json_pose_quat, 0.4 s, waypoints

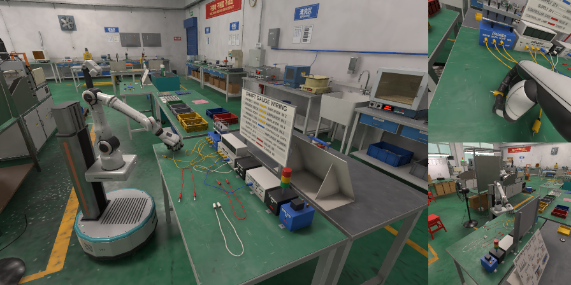R 539 21 822, 4 30 -95, 99 -13 0, 0, tips 25 52 154, 26 80 156, 9 62 91, -14 59 81, -31 59 73. Base. Camera 807 -1428 1554, 2 91 -42, 100 -2 0
{"arm": {"position": [0.539, 0.021, 0.822], "rotation": [0.101, -0.744, -0.650, -0.113], "gripper": 0.000, "thumb": [0.025, 0.052, 0.154], "index": [0.026, 0.080, 0.156], "middle": [0.009, 0.062, 0.091], "ring": [-0.014, 0.059, 0.081], "little": [-0.031, 0.059, 0.073]}, "base": [0.000, 0.000, 0.000]}

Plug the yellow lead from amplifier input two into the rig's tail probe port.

{"arm": {"position": [0.565, 0.019, 0.892], "rotation": [0.111, -0.801, -0.579, -0.103], "thumb": [0.027, 0.062, 0.149], "index": [0.028, 0.070, 0.150], "middle": [0.009, 0.064, 0.089], "ring": [-0.015, 0.061, 0.080], "little": [-0.030, 0.059, 0.073]}}
